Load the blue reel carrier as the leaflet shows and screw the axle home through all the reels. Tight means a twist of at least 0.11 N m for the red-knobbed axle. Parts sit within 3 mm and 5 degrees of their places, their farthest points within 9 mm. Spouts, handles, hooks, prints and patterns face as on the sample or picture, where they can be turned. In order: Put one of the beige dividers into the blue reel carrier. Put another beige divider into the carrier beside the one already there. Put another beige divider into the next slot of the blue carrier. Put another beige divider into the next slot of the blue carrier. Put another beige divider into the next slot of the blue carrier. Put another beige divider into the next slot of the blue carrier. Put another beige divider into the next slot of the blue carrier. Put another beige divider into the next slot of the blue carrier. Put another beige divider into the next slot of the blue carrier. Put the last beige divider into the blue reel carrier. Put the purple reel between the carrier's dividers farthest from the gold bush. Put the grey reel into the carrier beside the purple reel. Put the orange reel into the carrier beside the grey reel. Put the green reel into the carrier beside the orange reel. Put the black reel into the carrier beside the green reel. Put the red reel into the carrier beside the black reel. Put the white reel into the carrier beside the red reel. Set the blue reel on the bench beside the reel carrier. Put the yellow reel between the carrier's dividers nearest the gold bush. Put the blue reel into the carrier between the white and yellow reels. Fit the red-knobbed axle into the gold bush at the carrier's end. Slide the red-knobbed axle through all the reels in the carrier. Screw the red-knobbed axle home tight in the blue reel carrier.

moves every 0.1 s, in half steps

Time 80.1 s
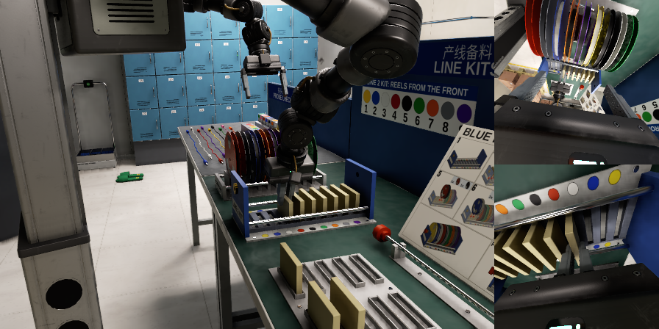C517 R522594477492594533403500475010e555497407 L516534549512587452597500525110e449453594

hold
hold
hold
R503490485
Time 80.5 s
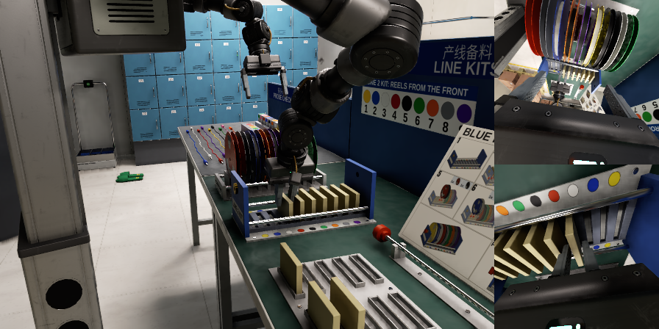C517 R522594477492594533403500475022e555497406 L516534549512587452597500525110e449453594

R509474455
R513464426e524466429
R510462404e521462411
R503468394e513468399
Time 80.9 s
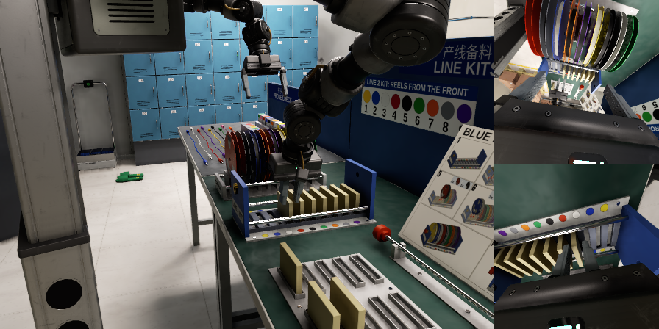C517 R524587462492594533403500475022e559492394 L516534549512587452597500525110e449453594

R497476389e502476390
R490486387500500500503e493484387
R484492390
R481496387
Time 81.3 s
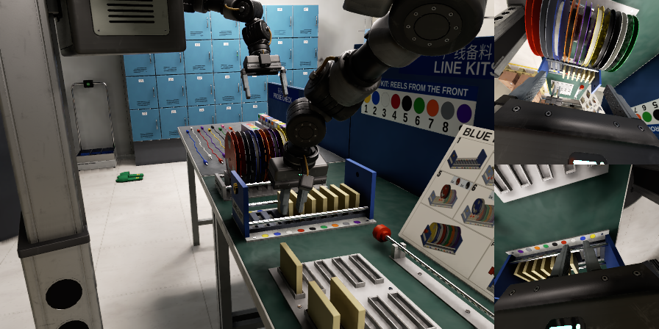C517 R522584439492594534403501475025e558488372 L516534549512587452597500525110e449453594

R481498387
R481500387
R483500388
R485504397e452472401
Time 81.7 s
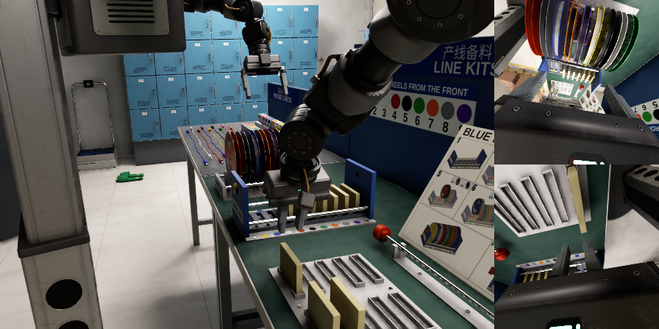C517 R519584416492594533403501475025e550485347 L516534549512587452597500525110e449453594

R491508413
R497510439
hold
R499502493
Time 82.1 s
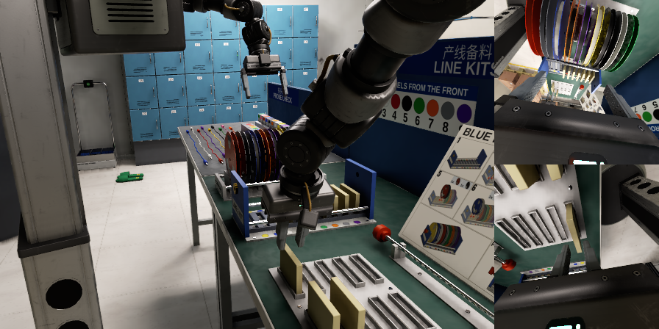C517 R518585406492594534403501475025e543481336 L516534549512587452597500525110e449453594

hold
hold
R501520502
R501540502
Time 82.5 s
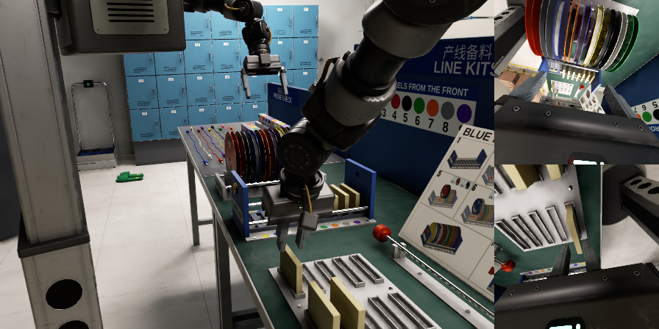C517 R518587406492594533403501475025e543482336 L516534549512587452597500525110e449453594

R498544501
R500532500
R500518500
hold
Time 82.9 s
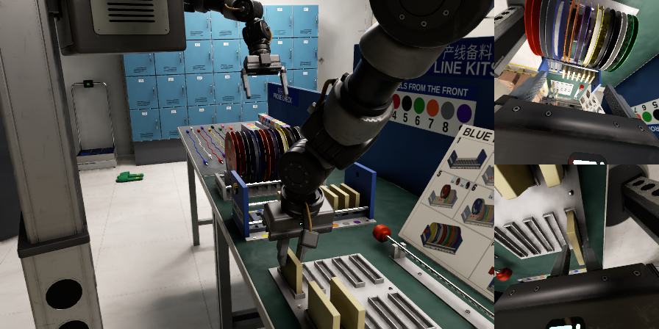C517 R518594406492594533403500475025e543486339 L516534549512587452597500525110e449453594

hold
R499500498500500500475
R499500498
hold
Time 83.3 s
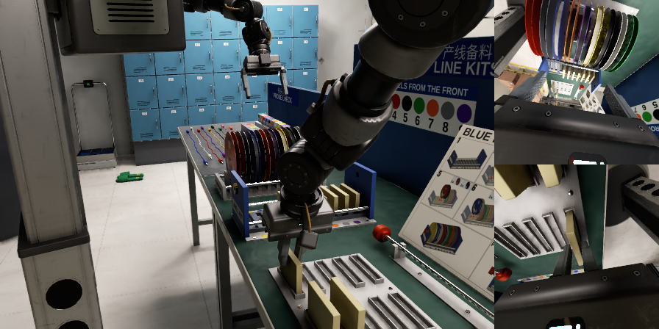C517 R518594406492594533403500475012e543486339 L516534549512587452597500525110e449453594

hold
hold
hold
R500494500
R501464502
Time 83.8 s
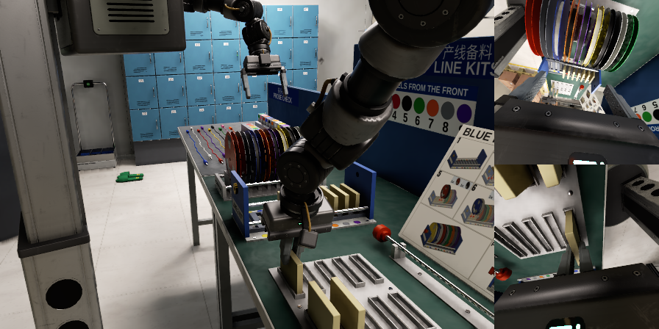C517 R518593406492594533403500475010e543486338 L516534549512587452597500525110e449453594

R501432507
R499416527e517458501
R496420554
R497442585
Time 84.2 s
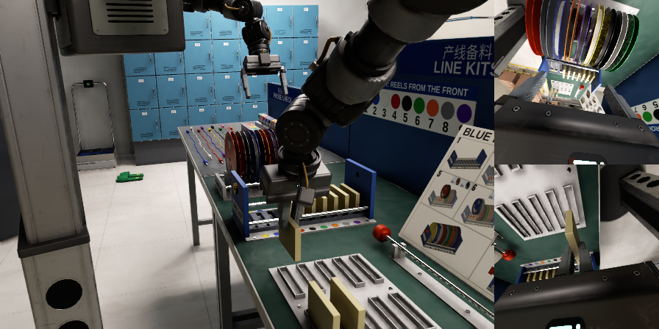C517 R518577413492594534403501475010e546479339 L516534549512587452597500525110e449453594

R497468603
R497484613
R496486615
R495488610e548502644
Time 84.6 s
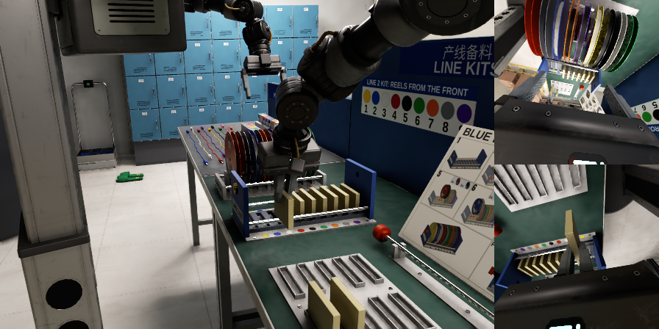C517 R517574435492594533403500475010e557482362 L516534549512587452597500525110e449453594

R493488612
R495488610
R496488612
R496490612
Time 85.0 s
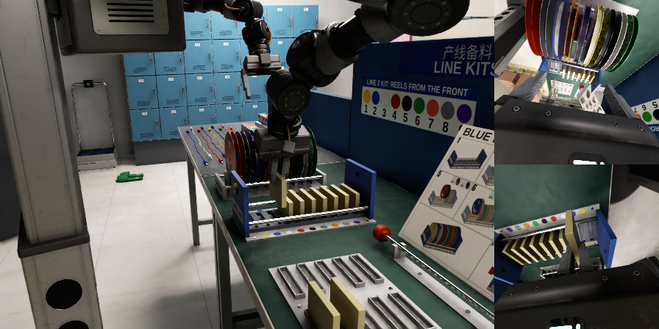C517 R516571458492594533403500475010e563481390 L516534549512587452597500525110e449453594

R495498607
R495528592e486516591
R496558569
R499576538
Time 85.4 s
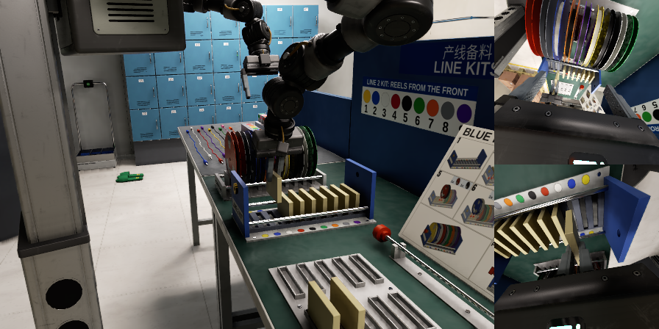C517 R515579475492594533403500475010e560485409 L516534549512587452597500525110e449453594

R500570513
R502544499
hold
R500502497
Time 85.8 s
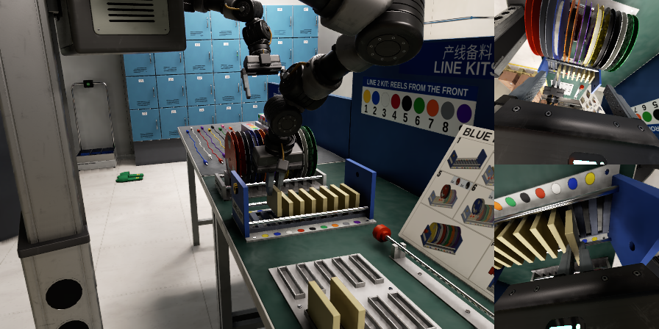C517 R515586476492594534403500475010e557492409 L516534549512587452597500525110e449453594

hold
hold
R500518500
R500536497
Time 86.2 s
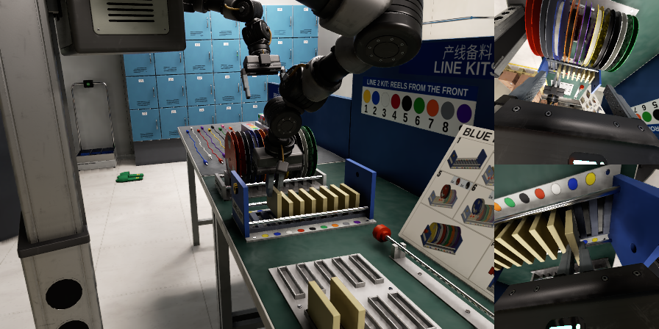C517 R515588476492594533403500475010e557493409 L516534549512587452597500525110e449453594

R497542497e490524501
R499530498
R499516498
R502506499
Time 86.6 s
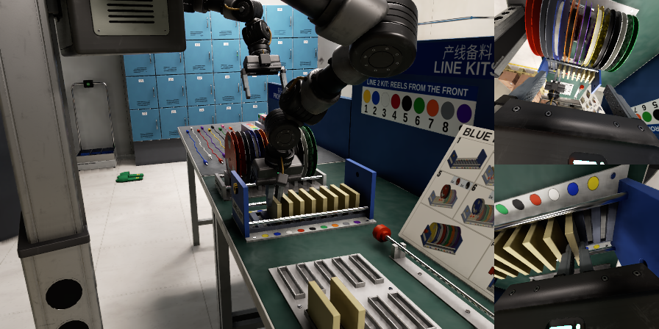C517 R515594476492594534403500475010e555497409 L516534549512587452597500525110e449453594

hold
hold
hold
R499500498500500500512
hold
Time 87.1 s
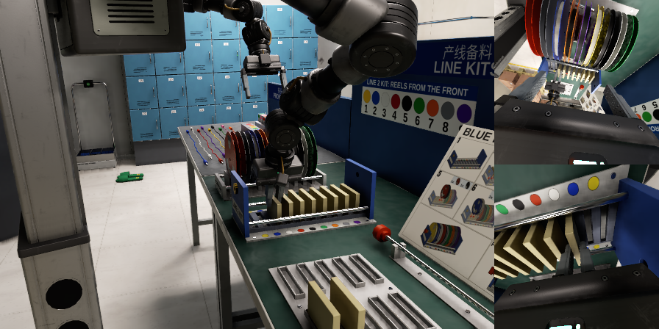C517 R515594475492594534403500475020e555497409 L516534549512587452597500525110e449453594

hold
R500500500
R504490483
R512474453
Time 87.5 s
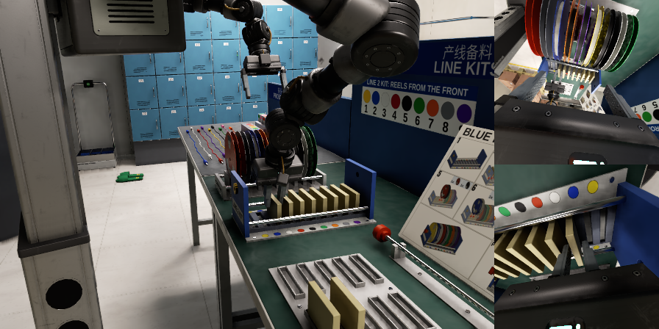C517 R515593473492594534403500475022e556496408 L516534549512587452597500525110e449453594

R520462419
R523462398e524460400
R525468386494500500500
R524478381487500498500
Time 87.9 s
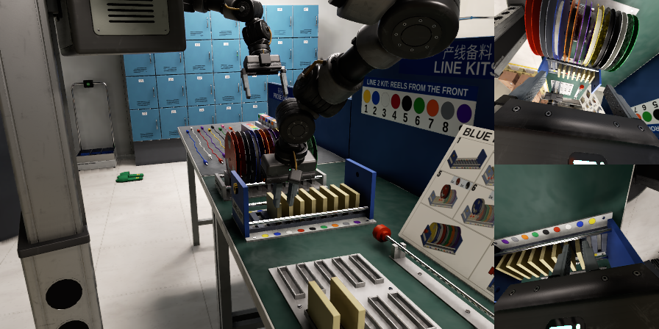C517 R520586453492595532403500475022e560489390 L516534549512587452597500525110e449453594

R524488378480500496503
R523496380480500496500
R523498380483500496500e488480410
R525500376483500496500e482482402
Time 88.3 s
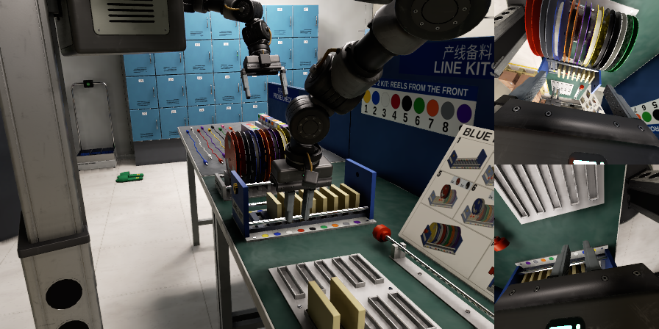C517 R525584429495598520403500475025e560483373 L516534550512587451597500525110e449453594

R523498374483500496500e479478405
R523498377483500496500e471480406
R522498378483500496500e466480405
R523500377480500496500e465478414
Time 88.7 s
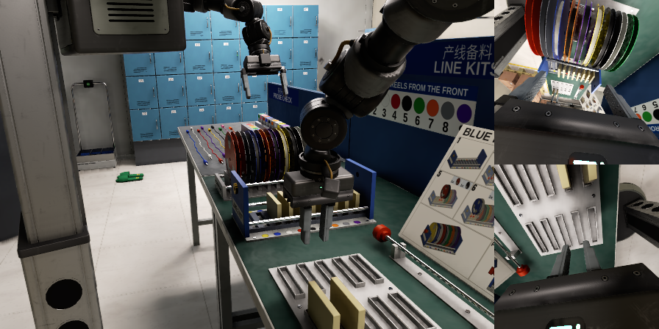C517 R530584404498600509403500475025e555479353 L516534549512587452597500525110e449453594

R523502377480500496500
R524504378486500496500
R524506387493500498500
R521508402
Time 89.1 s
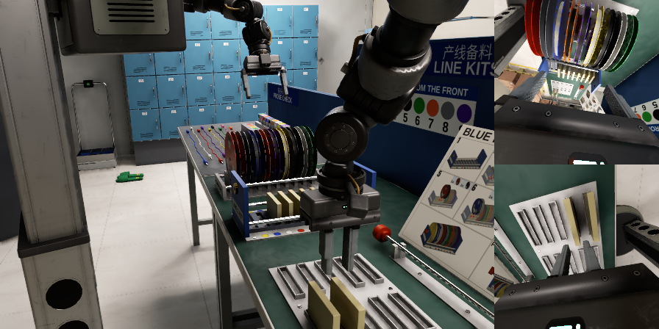C517 R535585380500600500403500475025e546474336 L516534549512587452597500525110e449453594

R516508433
R508504467
hold
hold
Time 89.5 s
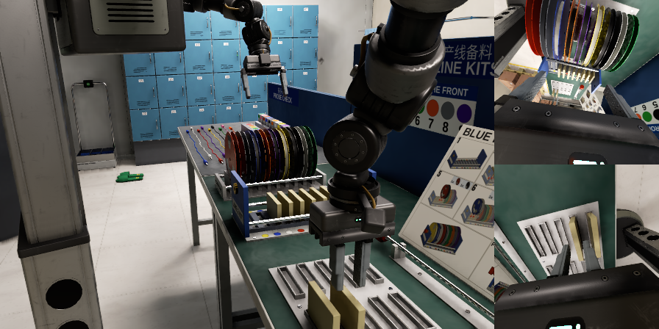C517 R536586374500600501403500475025e540472329 L516534549512587452597500525110e449453594

hold
R498520501
R498540501
R498544501
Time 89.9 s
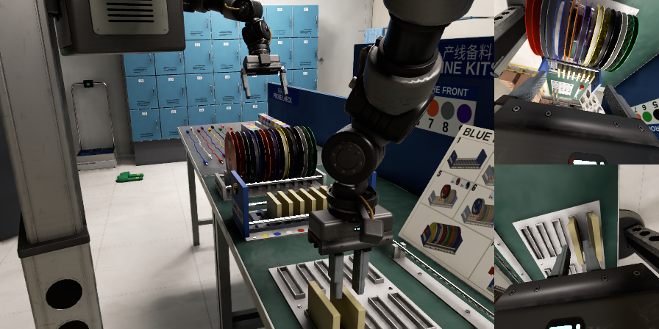C517 R536591374500600500403500475025e541474331 L516534549512587452597500525110e449453594

R501534502
R501518502
hold
hold
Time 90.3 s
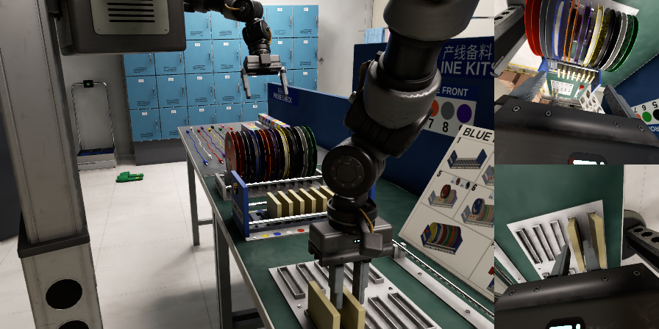C517 R536594374500600500403500475025e542477332 L516534549512587452597500525110e449453594

R499500498500500500475
hold
R500500500
hold
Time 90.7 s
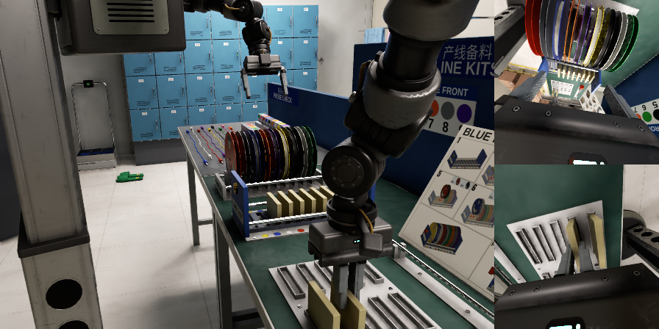C517 R536594374500600500403500475010e542477332 L516534549512587452597500525110e449453594

R498494501
R498462504
R496432514
R488424545
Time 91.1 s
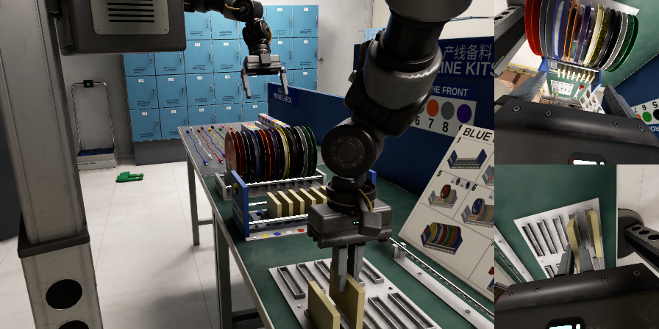C517 R536585376500600501403500475010e541473330 L516534549512587452597500525110e449453594

R477440578
R473460603e563516591
R471478613e574524619
R470486616
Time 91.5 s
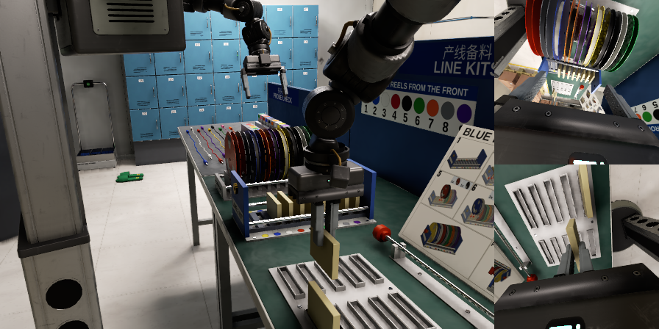C517 R530578396500600500403500475010e551475345 L516534549512587452597500525110e449453594

R466488614
R466486614
R466488614
R466488614e526510665
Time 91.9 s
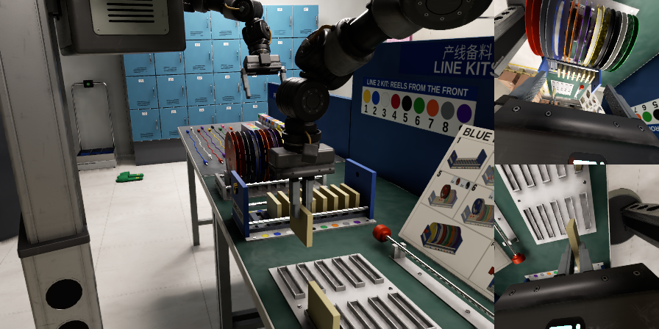C517 R523576419500600500403500475010e561480374 L516534549512587452597500525110e449453594

R467488615
R469486614
R468486613
R466486611
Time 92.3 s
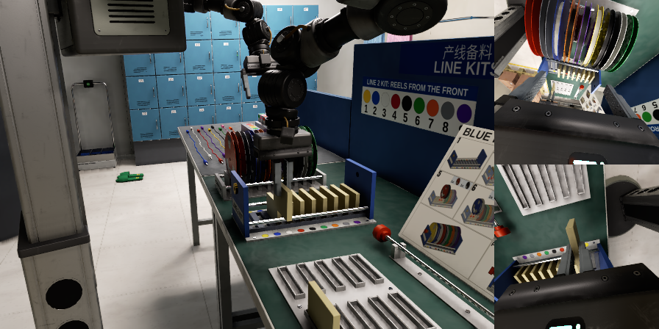C517 R517573442500600500403500475010e562481405 L516534549512587452597500525110e449453594

R468486613e472488630
R466488614e468468634
R469494611e462474618
R473524597e458506589
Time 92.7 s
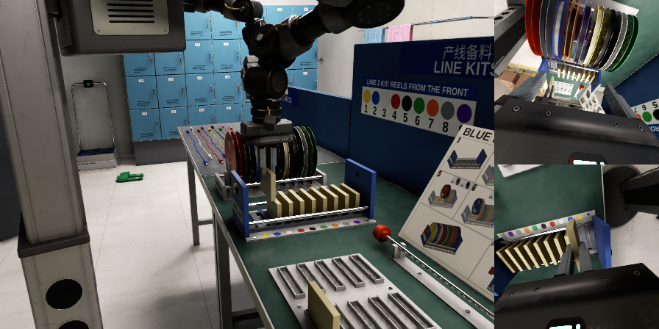C517 R510572464500600500403500475010e556476430 L516534549512587452597500525110e449453594

R479556576e457540558
R487576543e466566522
R496574517e475568498
R502550499
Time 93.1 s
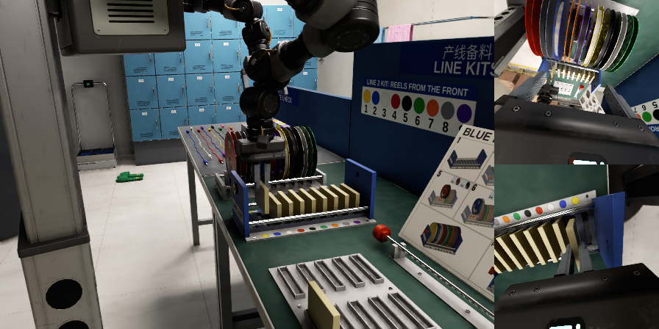C517 R508585473500600500403500475010e549487437 L516534549512587452597500525110e449453594

hold
hold
R499500498
hold
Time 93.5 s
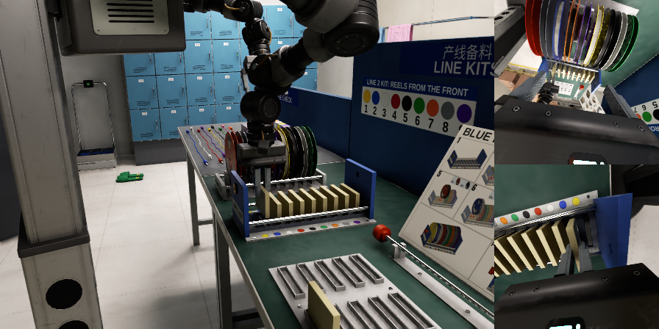C517 R508586472500600500403500475010e549489436 L516534549512587452597500525110e449453594

R499510498
R500528500
R499538498499500498500
R499536498
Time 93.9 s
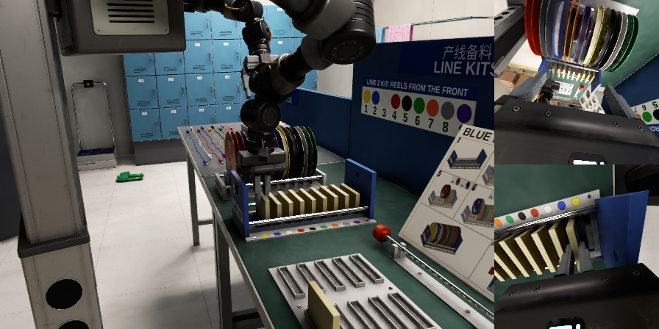C517 R508591472500600500403500475010e547492436 L516534549512587452597500525110e449453594

R499524498
hold
hold
hold
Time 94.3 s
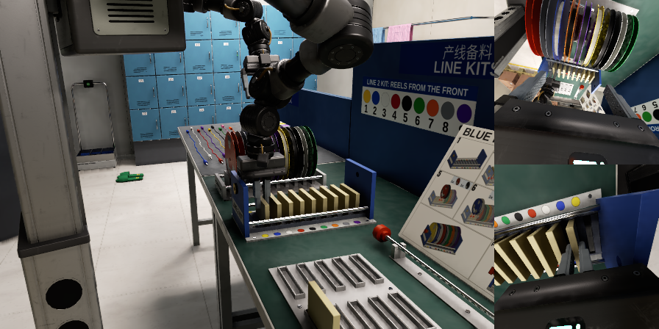C517 R508594472501600500403501475010e546494436 L516534549512587452597500525110e449453594

R500500500500500500512
hold
hold
hold
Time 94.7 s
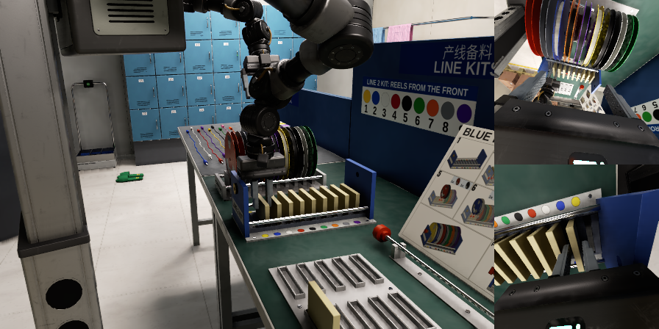C517 R508594472501600500403501475022e546494436 L516534549512587452597500525110e449453594

R504490480
R512474450
R519462418e544472438
R523462398e548468424
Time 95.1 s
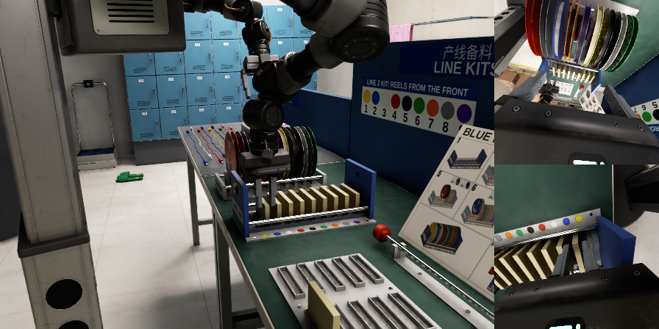C517 R510589461501600500403501475022e551491429 L516534549512587452597500525110e449453594

R523468385
R521478381
R520488380498500501503
R520494380
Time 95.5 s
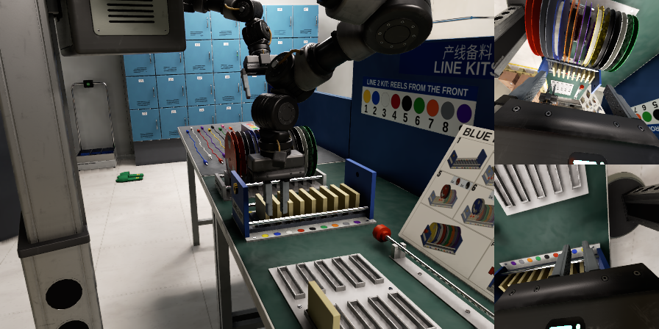C517 R515585437500600500403500475025e559487409 L516534549512587452597500525110e449453594

R517498379
R517498379e500500347
R517498379e488496333
R519498378e475484334
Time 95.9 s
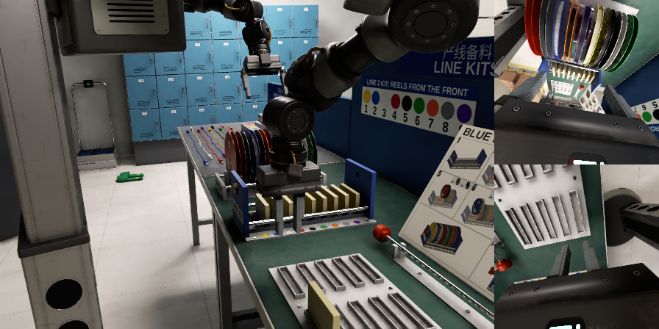C517 R519584413500600500403500475025e560487379 L516534549512587452597500525110e449453594

R520498380
R520498380
R519500381
R520504380
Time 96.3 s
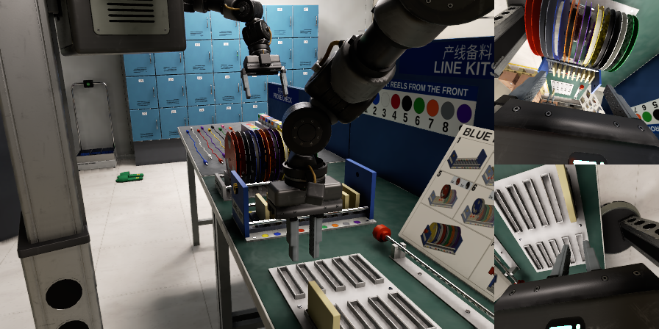C517 R522584392500600500403500475025e551480347 L516534549512587452597500525110e449453594

R522506388
R520508404
R515508432
R508504467
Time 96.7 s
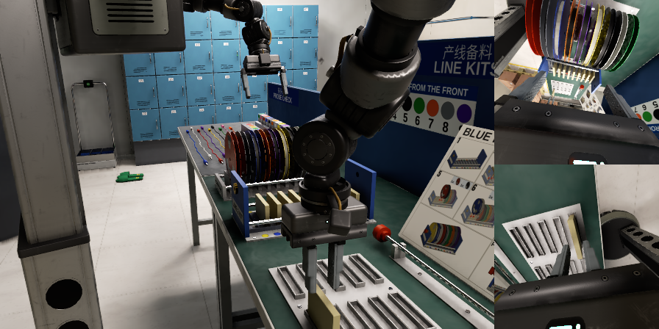C517 R526586372500600500403500475025e538473327 L516534549512587452597500525110e449453594

hold
hold
hold
R500520500
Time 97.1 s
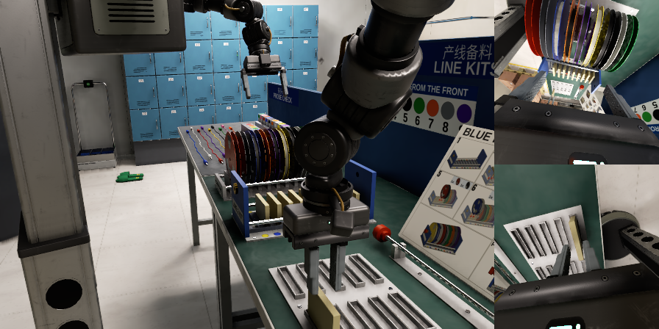C517 R527586372500600500403500475025e537473326 L516534549512587452597500525110e449453594

R500540500
R500544500
R501532502
R498518501
